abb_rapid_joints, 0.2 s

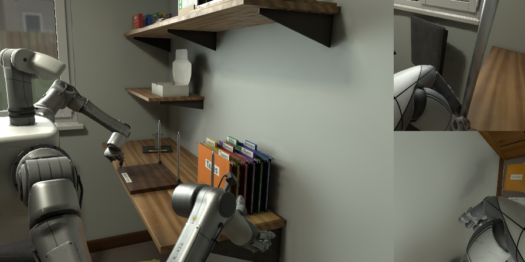R joints -2 54 27 129 -128 77 -37, 539 -403 214, 85 49 -18, 23 -66 -71, 104, tips 9 -10 133, 25 112 135, 7 113 135, -11 113 131. L joints 88 86 -120 93 -131 71 -2, 560 675 72, 58 33 -75, 49 -87 0, 0, tips 17 -40 134, 17 -61 135, 7 -49 68, -11 -47 60. Torso joints 740. Base. Camera -26 -978 619, 53 82 -22, 84 -54 2
T_ROB_R: MoveAbsJ [-2.3,53.9,27.0,129.3,-127.7,76.6,-37.4], vmax, fine, tool0;
T_ROB_R: g_MoveTo 103.7;
T_ROB_R: Set_thumb [8.8,-10.0,133.1];
T_ROB_R: Set_index [24.9,112.3,134.9];
T_ROB_R: Set_middle [6.5,112.7,135.3];
T_ROB_R: Set_ring [-11.4,113.1,131.3];
T_ROB_L: MoveAbsJ [88.4,86.1,-119.6,93.4,-131.2,70.6,-1.9], vmax, fine, tool0;
T_ROB_L: g_MoveTo 0.0;
T_ROB_L: Set_thumb [16.9,-40.2,133.8];
T_ROB_L: Set_index [17.4,-61.4,135.2];
T_ROB_L: Set_middle [6.6,-48.7,68.0];
T_ROB_L: Set_ring [-10.8,-46.6,60.3];
Set_torso [740.1];
Set_base [0.0,0.0,0.0];

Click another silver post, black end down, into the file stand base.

T_ROB_R: Set_index [24.9,112.2,134.9];
T_ROB_R: Set_ring [-11.4,113.0,131.4];
T_ROB_L: MoveAbsJ [87.9,85.7,-119.6,93.1,-131.3,70.4,-1.5], vmax, fine, tool0;
T_ROB_L: g_MoveTo 0.5;
T_ROB_L: Set_thumb [21.1,-73.1,117.4];
T_ROB_L: Set_index [24.1,-30.2,118.1];
T_ROB_L: Set_middle [6.5,-48.6,67.8];
T_ROB_L: Set_ring [-10.8,-45.9,60.7];
